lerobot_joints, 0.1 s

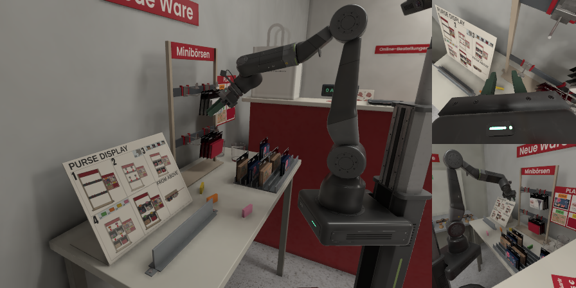R joints 30 14 88 39 41 -61, 539 -233 352, 75 4 -66, 13 -99 10, 34. Torso joints 523. Base. Camera 534 813 524, -2 -96 -29, -100 2 1
{"j1.pos": 30.2, "j2.pos": 13.8, "j3.pos": 87.8, "j4.pos": 38.6, "j5.pos": 41.1, "j6.pos": -61.4, "grip.pos": 30, "t1.pos": 523.1, "forward.pos": 0.0, "left.pos": 0.0, "turn_left.pos": 0.0}

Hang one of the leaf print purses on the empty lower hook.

{"j1.pos": 32.7, "j2.pos": 15.8, "j3.pos": 87.2, "j4.pos": 35.6, "j5.pos": 47.2, "j6.pos": -68.2, "grip.pos": 27, "t1.pos": 523.1, "forward.pos": 0.0, "left.pos": 0.0, "turn_left.pos": 0.0}
